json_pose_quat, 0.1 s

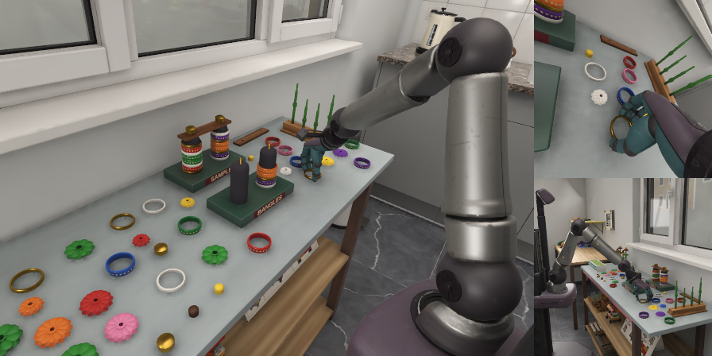R 601 -121 15, 0 0 -100, 96 -26 0, 48, tips 15 13 125, 21 75 125, 4 79 125, -12 73 121, -27 75 110. Base. Camera -56 505 536, 69 -49 -53, -54 -84 8
{"arm": {"position": [0.601, -0.121, 0.015], "rotation": [0.001, 0.795, 0.607, 0.001], "gripper": 0.048, "thumb": [0.015, 0.013, 0.125], "index": [0.021, 0.075, 0.125], "middle": [0.004, 0.079, 0.125], "ring": [-0.012, 0.073, 0.121], "little": [-0.027, 0.075, 0.110]}, "base": [0.000, 0.000, 0.000]}

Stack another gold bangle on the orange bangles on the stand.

{"arm": {"position": [0.601, -0.122, 0.013], "rotation": [0.002, 0.795, 0.607, 0.000], "gripper": 0.034, "thumb": [0.015, 0.018, 0.125], "index": [0.021, 0.074, 0.125], "middle": [0.004, 0.078, 0.125], "little": [-0.027, 0.074, 0.110]}}
